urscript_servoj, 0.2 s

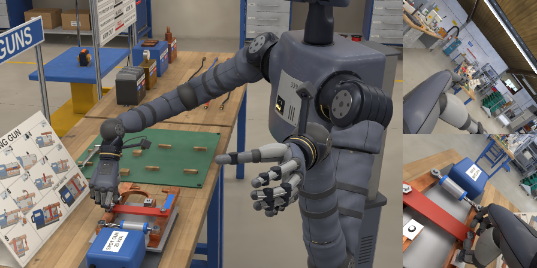R joints 42 44 -52 85 79 -58 -39, 554 -200 55, 0 -1 -100, 45 89 -1, 14, tips 19 27 106, 17 68 108, 6 43 74, -10 40 66, -22 39 59. L joints 20 21 31 141 -6 -74 94, 461 489 501, 100 7 4, 8 -99 -11, 96, tips 15 12 123, 21 -106 124, 4 -106 125, -13 -107 122, -28 -104 102. Torso joints 775. Base. Camera 737 1124 872, -30 -86 -41, -94 33 -1
servoj([0.7289, 0.7613, -0.9004, 1.4898, 1.3790, -1.0114, -0.6827]) # right
rq_move(217) # right
set_thumb([0.019, 0.027, 0.106]) # right
set_index([0.017, 0.068, 0.108]) # right
set_middle([0.006, 0.043, 0.074]) # right
set_ring([-0.010, 0.040, 0.066]) # right
set_little([-0.022, 0.039, 0.059]) # right
servoj([0.3539, 0.3669, 0.5336, 2.4541, -0.1047, -1.2943, 1.6400]) # left
rq_move(0) # left
set_thumb([0.015, 0.012, 0.123]) # left
set_index([0.021, -0.106, 0.124]) # left
set_middle([0.004, -0.106, 0.125]) # left
set_ring([-0.013, -0.107, 0.122]) # left
set_little([-0.028, -0.104, 0.102]) # left
set_torso([0.775])
set_base([0.000, 0.000, 0.0000])

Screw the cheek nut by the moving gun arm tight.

servoj([0.8352, 0.6589, -0.9235, 1.2519, 1.5962, -1.2678, -1.2349]) # right
rq_move(216) # right
set_thumb([0.017, 0.026, 0.106]) # right
set_little([-0.021, 0.040, 0.060]) # right
servoj([0.3541, 0.3670, 0.5333, 2.4526, -0.1048, -1.2933, 1.6400]) # left
set_base([0.000, 0.000, -0.0006])
